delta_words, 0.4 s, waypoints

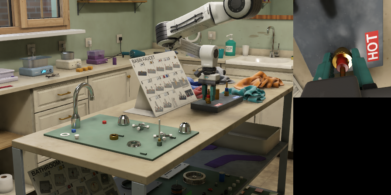R 306 467 2009, 1 100 0, 80 -1 -61, 32. Base. Camera 529, 0 23 97, 100 0 0

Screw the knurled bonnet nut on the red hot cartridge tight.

R right 0 cw 3 open 12 B500500500
